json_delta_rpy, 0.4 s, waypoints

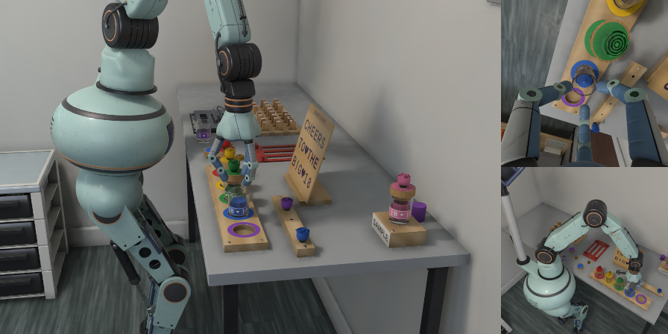R 209 -440 111, -1 -2 -100, 100 -9 0, 43, tips 0 -30 146, 25 15 147, -26 15 147. Base. Camera 41 -1600 594, 15 92 -37, 99 -16 1

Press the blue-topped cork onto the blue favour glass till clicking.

{"arm": {"position": {"x": 0.6, "y": 0.1, "z": 1.4}, "rotation": {"roll": 0.5, "pitch": -0.3, "yaw": 0.2}, "grip": 0.31, "thumb": {"thumb_x": 0.0, "thumb_y": -0.1, "thumb_z": 0.0}, "index": {"index_x": 0.2, "index_y": 0.2, "index_z": -0.1}, "middle": {"middle_x": -0.5, "middle_y": 0.5, "middle_z": 0.0}}, "base": {"forward": 0.1, "left": -0.5, "turn_left": 0.0}}
